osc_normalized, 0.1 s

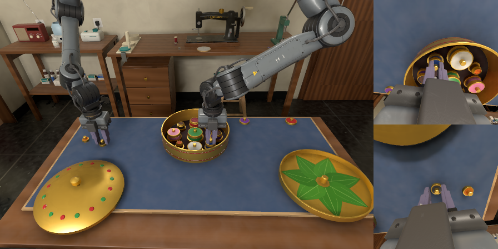R 152 -303 32, 0 0 -100, -1 -100 0, 28. L 177 121 59, 0 0 -100, 0 -100 0, 11. Base. Camera 793 72 596, -80 -5 -60, -4 100 -3

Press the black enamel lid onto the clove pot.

[0.000, 0.000, 0.000, 0.000, 0.000, 0.000, 0.40, 0.000, 0.000, -0.007, 0.000, 0.000, 0.000, 0.99, 0.000, 0.000, 0.000]
